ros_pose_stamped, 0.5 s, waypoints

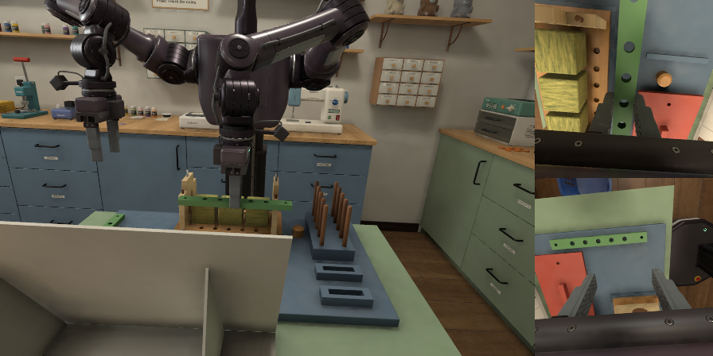R 460 -276 214, 0 0 -100, -100 0 0, 68. L 536 24 145, 0 -1 -100, 100 0 0, 23. Base. Camera 1146 89 409, -94 0 -33, -2 100 5
right_pose: {position: {x: 0.4603, y: -0.2755, z: 0.2136}, orientation: {x: -0.707, y: 0.707, z: 0.000, w: 0.001}}
right_gripper: {position: 0.0682}
left_pose: {position: {x: 0.5358, y: 0.0243, z: 0.1449}, orientation: {x: 0.708, y: 0.706, z: -0.001, w: 0.004}}
left_gripper: {position: 0.0234}
base: {forward: 0.0000, left: 0.0000, turn_left: 0.000}

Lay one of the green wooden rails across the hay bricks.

right_pose: {position: {x: 0.4603, y: -0.2752, z: 0.2138}, orientation: {x: -0.707, y: 0.707, z: -0.001, w: 0.001}}
left_pose: {position: {x: 0.4492, y: 0.0125, z: 0.2038}, orientation: {x: 0.708, y: 0.706, z: -0.002, w: 0.002}}
left_gripper: {position: 0.0003}
base: {forward: 0.0000, left: 0.0001, turn_left: 0.000}
